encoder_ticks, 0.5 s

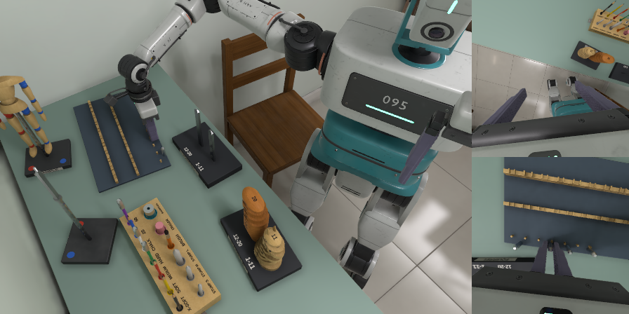R joints 70 107 -90 96 -86 71 22, 258 -615 27, -1 1 -100, -55 -84 0, 16. L joints 152 29 -111 93 143 -100 59, 349 128 417, 0 0 -100, 0 -100 0, 128. Torso joints 358. Base. Camera 761 -12 884, -52 -31 -80, -51 86 0
2849,3260,1020,3145,1068,2853,2302,16,3776,2374,782,3110,3676,908,2720,128,358,0,0,2048

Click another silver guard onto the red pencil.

2854,3266,1054,3157,1068,2891,2311,0,3776,2374,781,3110,3676,908,2720,128,358,0,0,2048
